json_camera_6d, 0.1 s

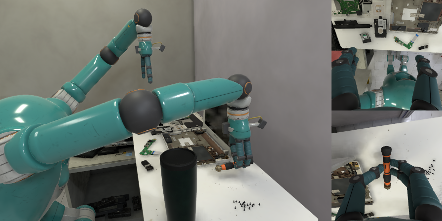R 224 158 678, 10 95 29, 12 28 -95, 9, tips 0 -13 145, 12 14 146, -12 13 146. L -76 -142 941, 6 95 30, 20 28 -94, 126, tips 0 75 145, 12 -74 147, -12 -74 147. Camera 411, -6 -95 -30
{"right": {"position": [0.224, 0.158, 0.678], "rotation": [0.987, -0.134, 0.086, 0.121, 0.279, -0.953], "gripper": 0.009, "thumb": [0.000, -0.013, 0.145], "index": [0.012, 0.014, 0.146], "middle": [-0.012, 0.013, 0.146]}, "left": {"position": [-0.076, -0.142, 0.941], "rotation": [0.979, -0.114, 0.171, 0.197, 0.279, -0.940], "gripper": 0.126, "thumb": [0.000, 0.075, 0.145], "index": [0.012, -0.074, 0.147], "middle": [-0.012, -0.074, 0.147]}}

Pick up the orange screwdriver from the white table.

{"right": {"position": [0.213, 0.134, 0.675], "rotation": [0.972, -0.235, -0.028, 0.042, 0.287, -0.957], "gripper": 0.000, "thumb": [0.000, 0.012, 0.131], "index": [0.012, -0.005, 0.138], "middle": [-0.012, -0.007, 0.137]}, "left": {"position": [-0.076, -0.142, 0.941], "rotation": [0.979, -0.114, 0.171, 0.197, 0.279, -0.940], "gripper": 0.126, "thumb": [0.000, 0.075, 0.145], "index": [0.012, -0.074, 0.147], "middle": [-0.012, -0.074, 0.147]}}
